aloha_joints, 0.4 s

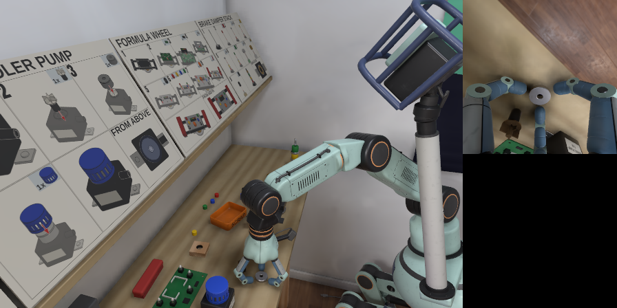R joints -70 40 57 -13 79 -52, 255 579 0, 0 1 -100, -55 83 1, 46, tips 0 -31 133, 27 16 132, -26 16 133. Torso joints 27. Base. Camera -139 1116 691, 60 -67 -43, -76 -65 -4
[-1.218, 0.691, 0.992, -0.229, 1.372, -0.902, 0.32, 0.000, -0.031, 0.133, 0.027, 0.016, 0.132, -0.026, 0.016, 0.133, 0.027, 0.000, 0.000, 0.000]

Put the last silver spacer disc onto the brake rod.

[-1.217, 0.692, 0.995, -0.229, 1.368, -0.903, 0.25, 0.000, -0.025, 0.132, 0.022, 0.012, 0.132, -0.021, 0.012, 0.132, 0.026, 0.000, 0.000, 0.000]
